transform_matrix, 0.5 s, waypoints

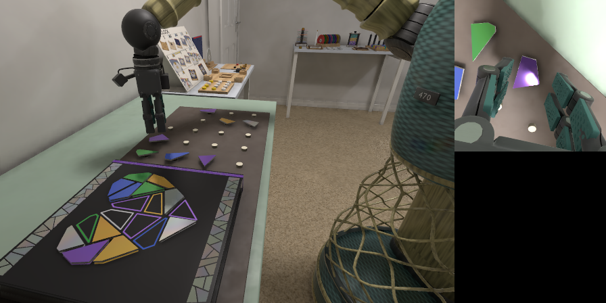R 845 -174 845, 0 0 -100, 6 -100 0, 54. Camera 743 477 1110, -13 -86 -50, -99 15 0
matrix: 0.998 0.063 0.000 0.845 0.063 -0.998 0.002 -0.174 0.001 -0.002 -1.000 0.845; gripper: 0.054

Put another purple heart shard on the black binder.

matrix: 0.999 0.040 0.001 0.847 0.040 -0.999 0.003 -0.174 0.002 -0.003 -1.000 0.813
